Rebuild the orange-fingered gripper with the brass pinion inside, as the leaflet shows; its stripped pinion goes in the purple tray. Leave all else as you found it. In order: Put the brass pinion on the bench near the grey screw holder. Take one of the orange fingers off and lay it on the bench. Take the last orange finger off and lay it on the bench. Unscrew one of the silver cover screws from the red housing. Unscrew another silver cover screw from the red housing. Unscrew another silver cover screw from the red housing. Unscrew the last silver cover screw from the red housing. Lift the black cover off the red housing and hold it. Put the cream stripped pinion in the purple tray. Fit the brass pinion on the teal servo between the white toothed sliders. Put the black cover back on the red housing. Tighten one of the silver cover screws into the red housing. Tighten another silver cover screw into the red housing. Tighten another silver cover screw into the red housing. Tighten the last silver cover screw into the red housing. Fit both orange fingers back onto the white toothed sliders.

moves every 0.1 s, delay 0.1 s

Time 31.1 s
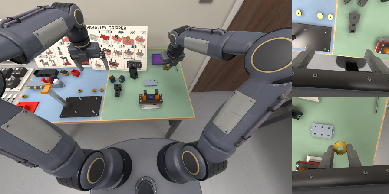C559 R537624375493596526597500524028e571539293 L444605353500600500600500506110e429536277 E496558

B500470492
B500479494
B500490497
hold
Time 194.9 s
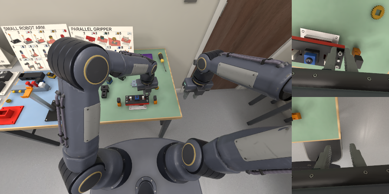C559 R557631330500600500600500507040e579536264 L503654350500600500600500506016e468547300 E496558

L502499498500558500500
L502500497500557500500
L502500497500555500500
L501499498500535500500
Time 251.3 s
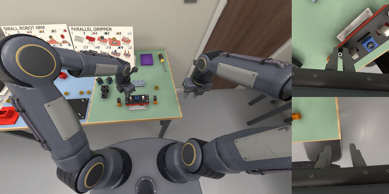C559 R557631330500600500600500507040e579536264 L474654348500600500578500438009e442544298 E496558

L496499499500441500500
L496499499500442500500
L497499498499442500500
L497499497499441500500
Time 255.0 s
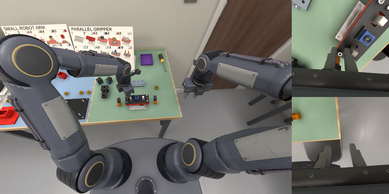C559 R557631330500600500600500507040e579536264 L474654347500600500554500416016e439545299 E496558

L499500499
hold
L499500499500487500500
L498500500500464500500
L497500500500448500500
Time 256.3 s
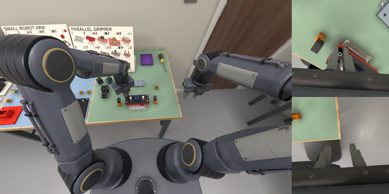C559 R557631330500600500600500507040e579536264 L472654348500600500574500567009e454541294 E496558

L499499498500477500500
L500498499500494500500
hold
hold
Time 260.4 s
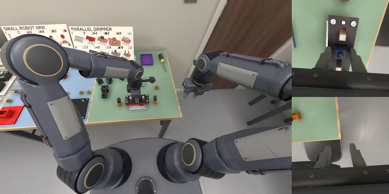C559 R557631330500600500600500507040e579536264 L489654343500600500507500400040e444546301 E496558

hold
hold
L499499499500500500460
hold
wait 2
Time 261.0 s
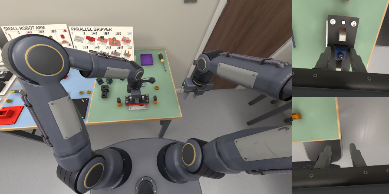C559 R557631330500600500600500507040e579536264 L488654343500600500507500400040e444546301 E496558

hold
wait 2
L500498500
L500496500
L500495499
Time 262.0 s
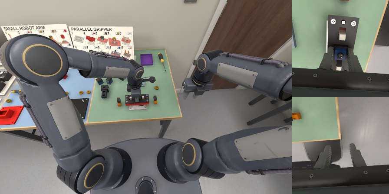C559 R557631330500600500600500507040e579536264 L489653343500600500507500400029e444545301 E496558

R499499499500500500492 L499498499
L499493499
L500487499
R493500500 L500479499
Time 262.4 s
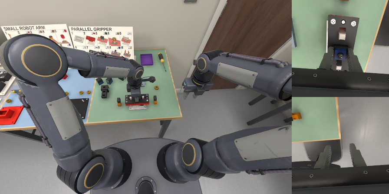C559 R557631330500600500600500507040e579536264 L488652343500600500507500400029e444545300 E496558

R485501501 L499474499
R474503504 L493475499
R466504505 L485482497
R456504507 L472490496
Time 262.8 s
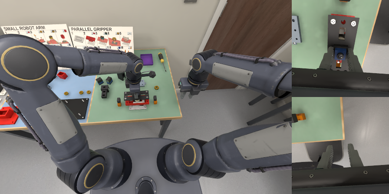C559 R551631332500600500600500507032e579536268 L487642343500600500507500400029e441542295 E496558

R449505508 L459496494
R445505509 L449500494
R446505509 L447500493
R446506509 L446500492
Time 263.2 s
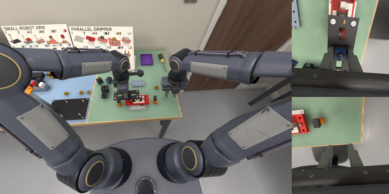C559 R531634335500600500600500507032e577538284 L472640341500600500507500400029e432540288 E496558

R445506509 L445500492
R445506509 L445500493
R447505509 L446500493
R453505508 L451500493
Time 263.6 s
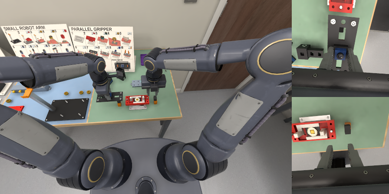C559 R507636340500600499600500507032e565542301 L449640338500600500507500400029e423539278 E496558

R462506506 L457500494
R473511504 L467499495
R484516502e486510515 L478499496
R493514501e493508511 L488499498
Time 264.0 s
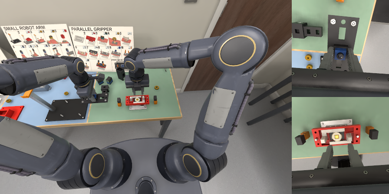C558 R490636345500600500600500508032e553543313 L430637339500600500508500400029e420535274 E496558

R498508500 L494499499
hold
L500499499
hold
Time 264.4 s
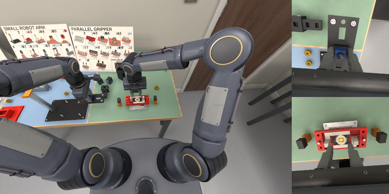C558 R488641346500600500600500508032e551545316 L426637338500600500508500400029e419535273 E496558

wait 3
L502499499
hold
L502499499
hold
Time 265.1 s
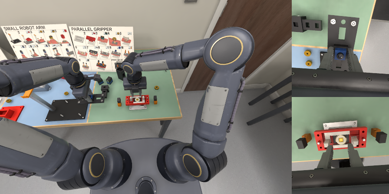C558 R488641346500600500600500508032e551545316 L426637338500600500508500400029e419535274 E496558

hold
R501509499
R502518499
R502523500
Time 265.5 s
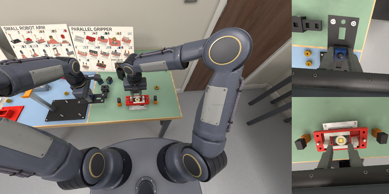C559 R489647343500600500600500507032e551549314 L427641336500600500507500400029e419538271 E496558

R501522499
R501517499
R501512499
R501508499
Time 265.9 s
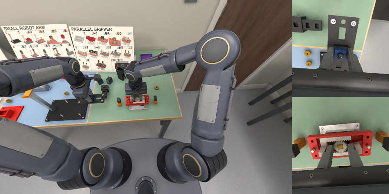C558 R489651346500600500600500508032e548549320 L427637338500600500508500400029e419535274 E496558

R500504499
hold
hold
hold
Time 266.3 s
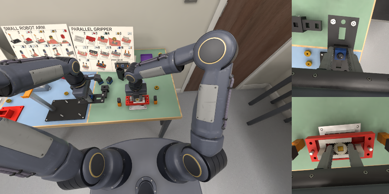C558 R489654346500600500600500508032e548549321 L427637338500600500508500400029e419535274 E496558

R501500499500500500468
hold
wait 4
R501499500
R500499501
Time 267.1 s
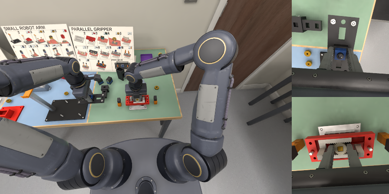C558 R489654346500600500600500508028e548550321 L427637338500600500508500400029e419535274 E496558

R500499500
R501499498
R501499497501500500500
R501498499
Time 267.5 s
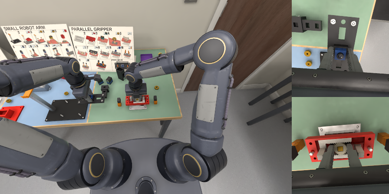C558 R489654346500600500600500508028e548550321 L427637338500600500508500400029e419535274 E496558

R500491500
R500480500
R501472499
R501469499
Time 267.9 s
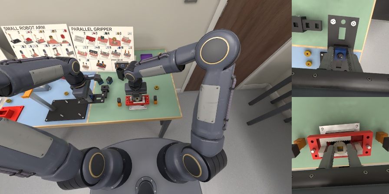C558 R489650346500600500600500508028e548548319 L427637338500600500508500400029e419535273 E496558

R501476499
R500487499
R500495499
hold
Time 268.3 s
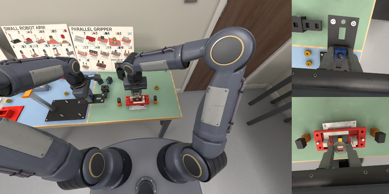C559 R489644343500600500600500507028e551548312 L427641336500600500507500400029e419538271 E496558

hold
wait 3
R502500499
hold
hold
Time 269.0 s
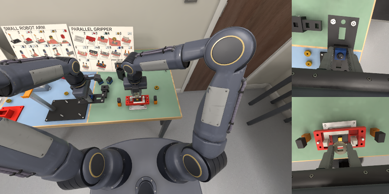C558 R489640346500600500600500508028e551545315 L427637338500600500508500400029e419535274 E496558

hold
R502499508501500500500e502504505
R504499518503499501500
R506500527504499501500
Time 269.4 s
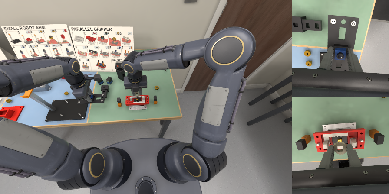C559 R489643345500600501600500507028e552549313 L427641336500600500507500400029e419538271 E496558

R507499535506499501500
R508499545507498501500
R510499553509497501500
R511500558510497501500
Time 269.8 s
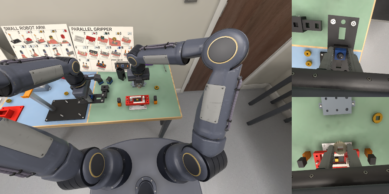C559 R492643359499600508600501510028e552551316 L427641336500600500507500400029e419538271 E496558

R511499558510497502500
R511499560510497502500e503519518
R511499559510497502500
R511499558510497501500
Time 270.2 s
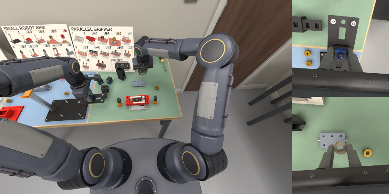C558 R497640391495597523599501515028e553554326 L427637338500600500508500400029e419535273 E496558

R511498559510497501500
R511498560510497502500
R511498560510497502500
R510498558510497502500
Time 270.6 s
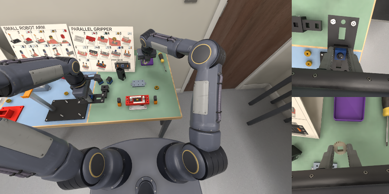C558 R501640416492593535598501520028e552564333 L427637338500600500508500400029e419535273 E496558

R509499556510497502500
R509504548508497501500
R506510536507498501500
R503519523505499501500
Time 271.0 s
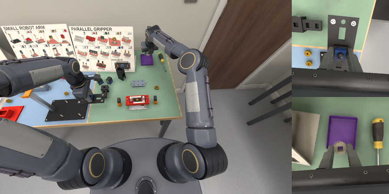C558 R505641438489589545597500524028e547578341 L427637338500600500508500400029e419535273 E496558

R502526513
R501520505
R500509501501500500500
hold
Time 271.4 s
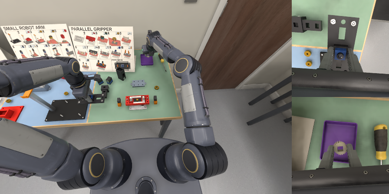C558 R506649444488587548597500525028e545588344 L427637338500600500508500400029e419535273 E496558

hold
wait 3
R500498498
hold
hold
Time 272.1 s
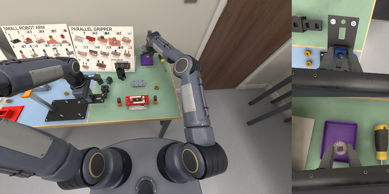C558 R505650443488587548597500525028e545587344 L427637338500600500508500400029e419535273 E496558

hold
R501514499
R500528499
R500531499
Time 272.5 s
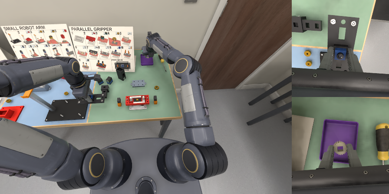C558 R506654443488587548597500525028e545588344 L427637338500600500508500400029e419535273 E496558

R501523499
R501514499
R501506499
hold
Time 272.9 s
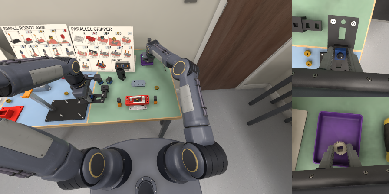C558 R505663443488587549597500525028e545593345 L427637338500600500508500400029e419535273 E496558

hold
hold
R500499499500500500510
hold
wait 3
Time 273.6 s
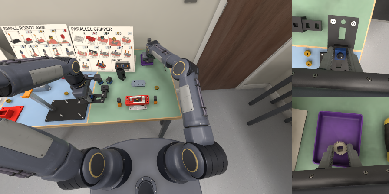C558 R505663444488587548597499525036e544593346 L427637338500600500508500400029e419535273 E496558

hold
R501492499
R501480499e503495499
R500468498
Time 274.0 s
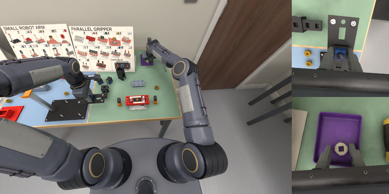C558 R505661444488587548597499525038e544593345 L427637338500600500508500400029e419535273 E496558

R501460498
R500459498
R501461496
R503469489498501500500
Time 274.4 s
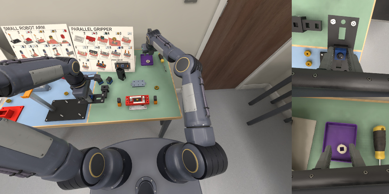C558 R505645443488587548597500525038e545586344 L427637338500600500508500400029e419535273 E496558

R505476480495502500500
R507485470493502499500
R510494460491502498500
R513499452489503498500
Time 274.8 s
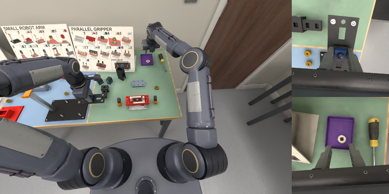C558 R507636434490590542597500522038e549577340 L427637338500600500508500400029e419535273 E496558

R514501446488504498500
R513502442487505498500e521475483
R513502442487505498500
R514501442486504498500
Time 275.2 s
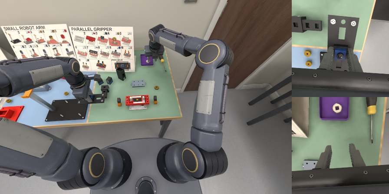C558 R513637411495596527599501516038e557564333 L427637338500600500508500400029e419535273 E496558

R513501442486504498500
R512502446487504498500
R511504453489504498500
R509510463491503499500
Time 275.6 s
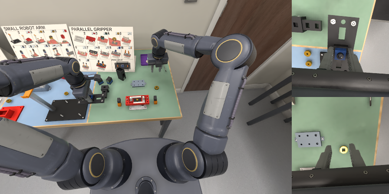C558 R518638388499600509599500510038e564555325 L426637338500600500508500400029e419535274 E496558

R506519472493502499500
R504526481495501500500
R502529490e502511509
R501524496499500500500e501511510
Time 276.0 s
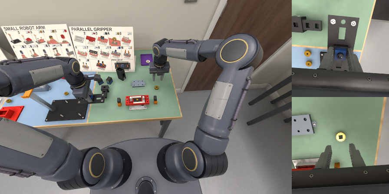C558 R520647378500600501600500507038e566554323 L426637338500600500508500400029e419535274 E496558

R500513499
R500504499
hold
hold
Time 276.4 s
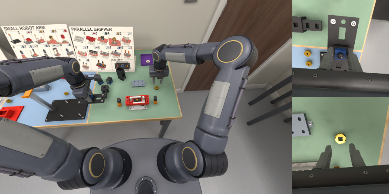C558 R520652377500600500600500507038e566556325 L427637338500600500508500400029e419535273 E496558

hold
R501513500500500500506
R501526501
R501531500
R501526500
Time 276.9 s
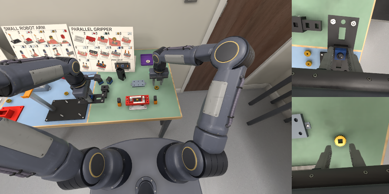C559 R521661375500600500600500507044e566562325 L427641336500600500507500400029e419538271 E496558

R500516499
R500508499
hold
hold
